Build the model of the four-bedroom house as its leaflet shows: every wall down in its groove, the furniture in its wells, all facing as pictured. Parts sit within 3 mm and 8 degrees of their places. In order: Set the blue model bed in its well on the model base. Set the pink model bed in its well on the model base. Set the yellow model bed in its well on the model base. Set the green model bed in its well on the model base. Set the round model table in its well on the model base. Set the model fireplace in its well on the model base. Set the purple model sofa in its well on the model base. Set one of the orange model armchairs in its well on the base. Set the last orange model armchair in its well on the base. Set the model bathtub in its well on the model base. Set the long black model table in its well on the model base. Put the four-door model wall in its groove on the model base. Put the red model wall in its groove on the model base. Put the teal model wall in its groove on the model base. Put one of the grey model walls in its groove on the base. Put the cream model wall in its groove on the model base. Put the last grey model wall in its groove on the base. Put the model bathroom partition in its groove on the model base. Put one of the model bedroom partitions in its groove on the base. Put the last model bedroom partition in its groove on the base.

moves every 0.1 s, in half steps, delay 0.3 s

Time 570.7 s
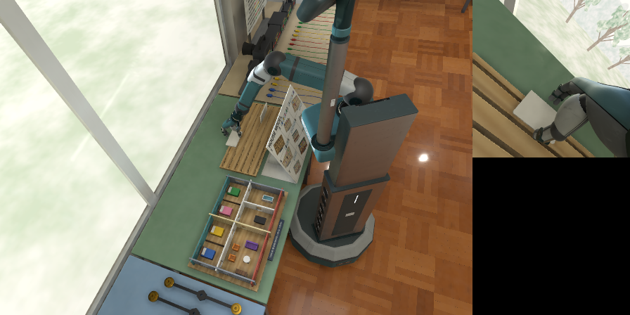C555 R455843527516598494408517536067t515506624i521588625m504588625e516710506

R502534501
R502532501
R500518500
R501506498
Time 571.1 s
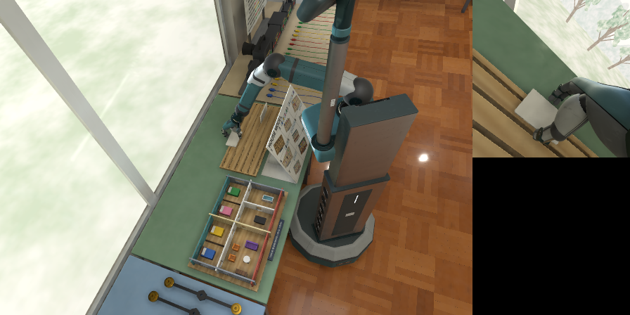C555 R455847526517598494408518536067t515506624i521588625m504588625e516713507

hold
hold
Rt500505500i500495500m500495500
R503500500500500497500
R504500498498500496500t500505500i500495500m500495500
